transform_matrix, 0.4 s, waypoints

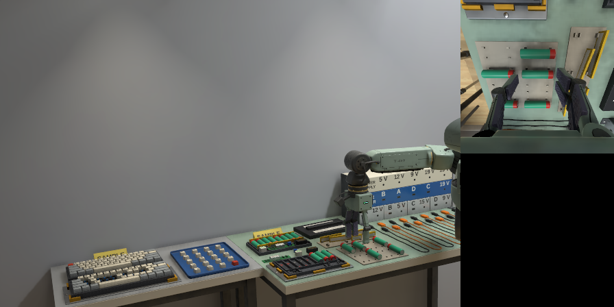R 616 31 850, 0 0 -100, 97 -25 0, 69. Camera -548 1328 1453, 81 -56 -18, -58 -82 -6
matrix: 0.250 0.968 0.000 0.616 0.968 -0.250 0.002 0.031 0.002 -0.001 -1.000 0.850; gripper: 0.069

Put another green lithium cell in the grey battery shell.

matrix: 0.249 0.968 0.002 0.617 0.968 -0.249 0.001 0.031 0.001 0.002 -1.000 0.831
